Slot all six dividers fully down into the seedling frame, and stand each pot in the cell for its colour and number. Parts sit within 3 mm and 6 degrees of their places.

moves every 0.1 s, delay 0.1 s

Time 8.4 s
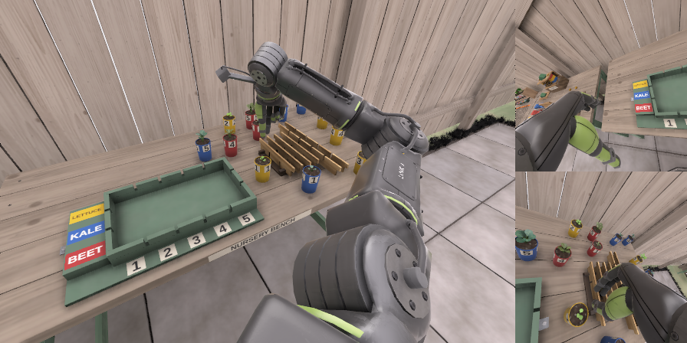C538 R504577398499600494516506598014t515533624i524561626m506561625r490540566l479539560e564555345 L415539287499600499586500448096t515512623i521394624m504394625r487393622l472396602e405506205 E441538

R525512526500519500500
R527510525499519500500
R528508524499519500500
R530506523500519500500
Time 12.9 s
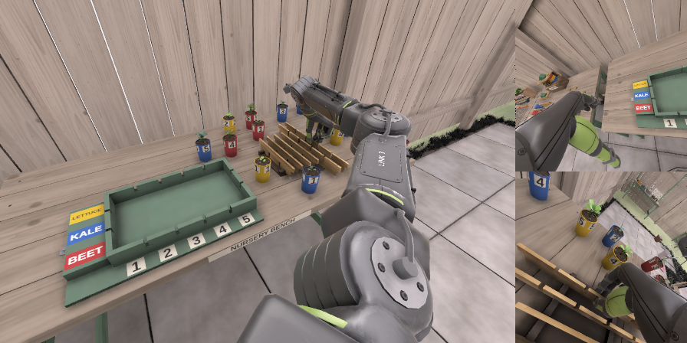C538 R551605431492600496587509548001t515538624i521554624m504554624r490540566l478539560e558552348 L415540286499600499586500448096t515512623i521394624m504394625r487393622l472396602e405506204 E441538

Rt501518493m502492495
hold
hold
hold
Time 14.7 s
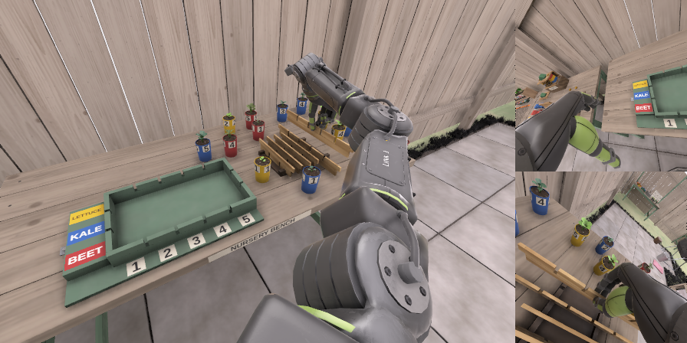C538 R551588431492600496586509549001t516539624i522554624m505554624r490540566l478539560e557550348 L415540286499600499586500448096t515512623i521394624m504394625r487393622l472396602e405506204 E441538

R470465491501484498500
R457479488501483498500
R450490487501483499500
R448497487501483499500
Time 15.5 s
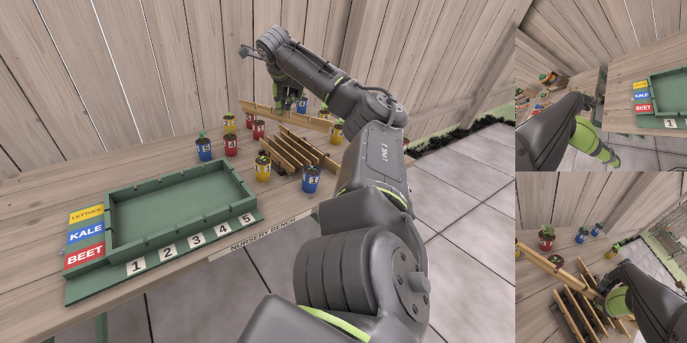C538 R516572423498600496554504584001t516539624i522554624m505554624r490540566l478539560e553545349 L415539287500600499586500448096t515512623i521394624m504394625r487393622l472396602e405506204 E441538

R452499477501482500500
R454498474501483500500
R455497471502483500500
R456498468501483500500
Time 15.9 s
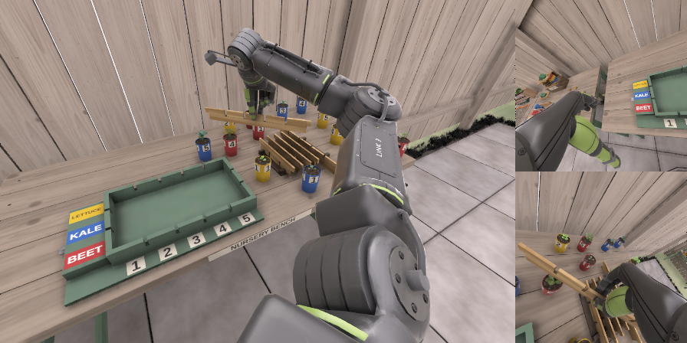C538 R495572414500600498531502595001t516539624i522554624m505554624r490540566l478539560e550543351 L415539287500600499586500448096t515512623i521394624m504394625r487393622l472396602e406506204 E441538

R458499466501483500500
R460498465501483501500e493492501
R462498463502483501500
R463498461502483500500
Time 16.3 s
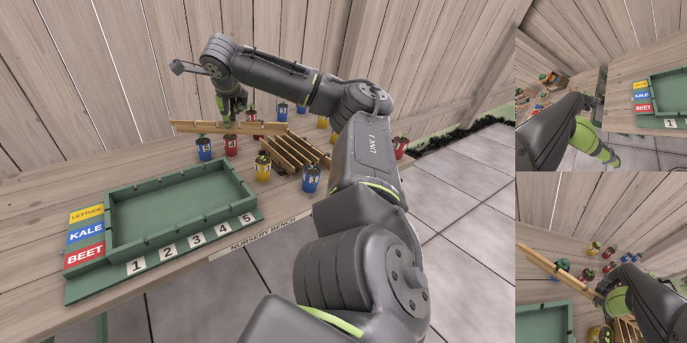C538 R477573401500600500505500600001t516539624i522554624m505554624r490540566l478539560e546541352 L415539287500600499586500448096t515512623i521394624m504394625r487393622l472396602e406506204 E441538

R464499460501483500500
R464498460501482501500
R464498460501482501500e486489501
R465500461501483501500
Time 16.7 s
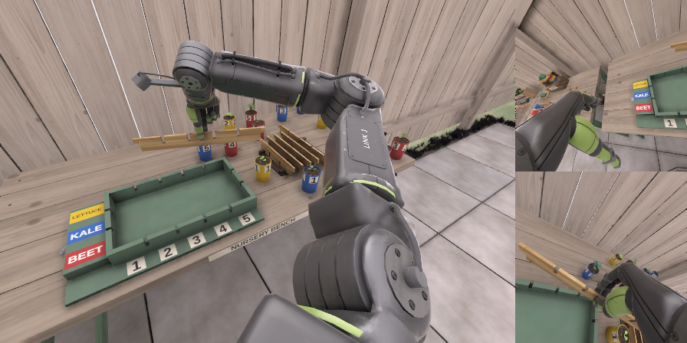C538 R460572384499600503479497598001t516539624i522554624m505554624r490540566l478539560e541538353 L415539287500600499586500448096t515512623i521394624m504394625r487393622l472396602e406506205 E441538

R467508463501483501500
R472519468501484501500
R482526479501488501500
R493530491501493501500
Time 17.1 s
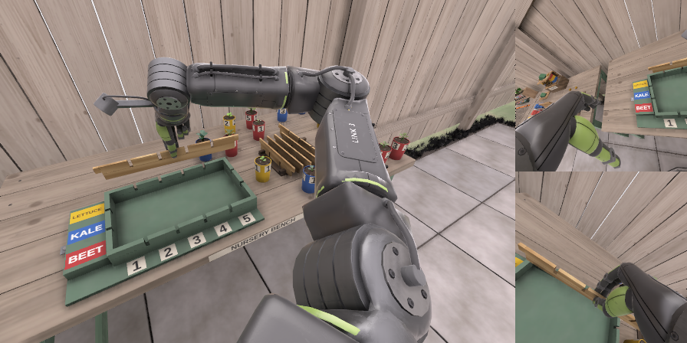C538 R446577369498600504455496589001t516539624i522554624m505554624r490540566l478539560e535535353 L415539287500600499586500448096t515512623i521394624m504394625r487393622l472396602e406506205 E441538

R499526497500496500500
R501517499
R500508499
hold
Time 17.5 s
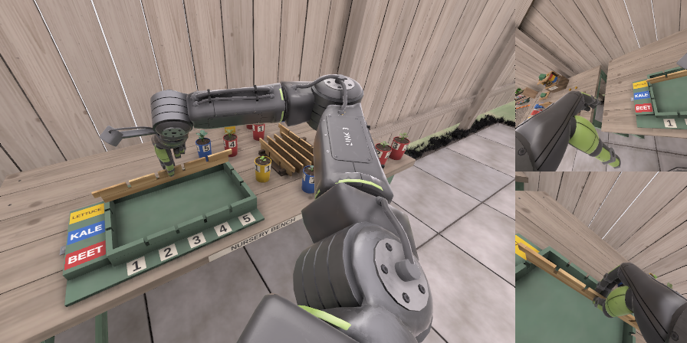C538 R444588367497600504448495586001t516539624i522554624m505554624r490540566l478539560e534539354 L415539287499600499586500448096t515512623i521394624m504394625r487393622l472396602e406506205 E441538

hold
hold
R501498499
hold
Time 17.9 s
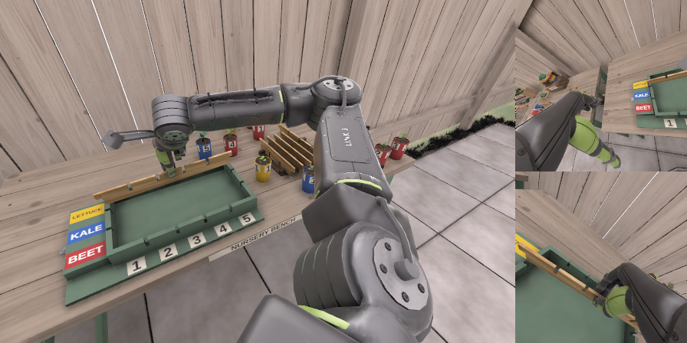C538 R444589367497600504449495586001t516539624i522554624m505554624r490540566l478539560e534539354 L415539287500600499586500448096t515512623i521394624m504394625r487393622l472396602e406506205 E441538

R501498499
R501498499
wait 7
R501500499499501500500
R501501500497501499500
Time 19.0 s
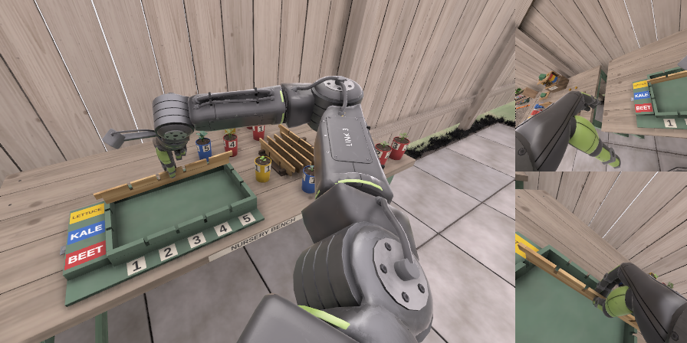C538 R444589367497600504449495586001t516539624i522554624m505554624r490540566l478539560e534539354 L415539287500600499586500448096t515512623i521394624m504394625r487393622l472396602e406506205 E441538

R500502501496501499500
R500502500495500499500
R500502500495500498500e499497500
R501502500496501498500
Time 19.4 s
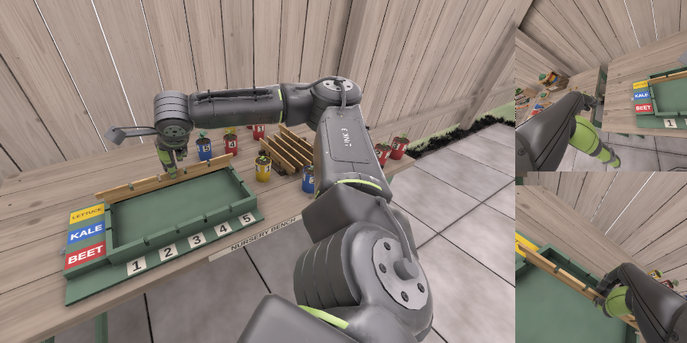C538 R444591367499600497449502586001t516539624i522554624m505554624r490540566l478539560e534539354 L415539287500600499586500448096t515512623i521394624m504394625r487393622l472396602e406506205 E441538

R501504500497501499500
R501506499
R500506499
R500505499
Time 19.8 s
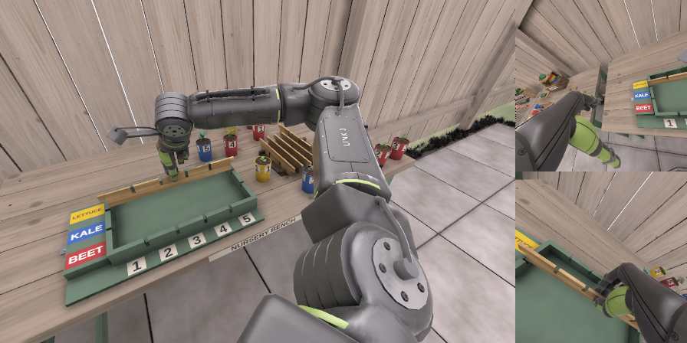C538 R444593368500600493450506587001t516539624i522554624m505554624r490540566l478539560e533539354 L415539287500600499586500448096t515512623i521394624m504394625r487393622l472396602e406506205 E441538

R500505499
R501504499
hold
hold
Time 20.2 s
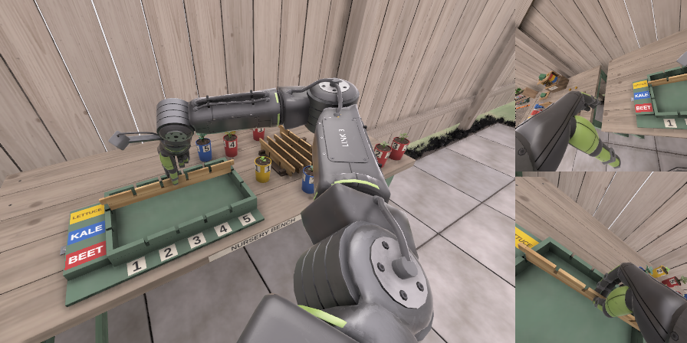C538 R445596368500600493450506587001t516539624i522554624m505554624r490540566l478539560e533540355 L415539287500600499586500448096t515512623i521394624m504394625r487393622l472396602e406506205 E441538

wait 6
R500500498
R500502498
R500504498
R500505499
R500506499
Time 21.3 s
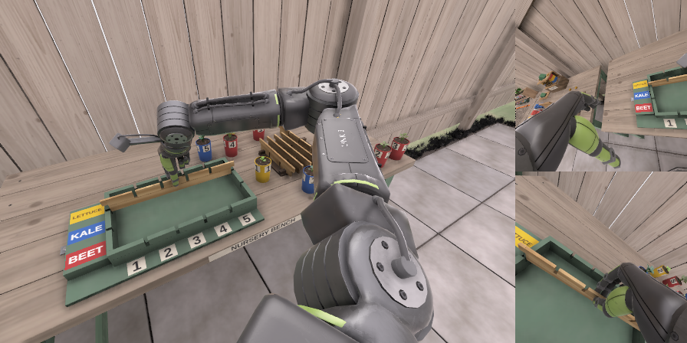C538 R444597367500600493450506587001t516539624i522554624m505554624r490540566l478539560e533541355 L415539287500600499586500448096t515512623i521394624m504394625r487393622l472396602e406506205 E441538

R500506499
R500506499
R501504499
R500502499
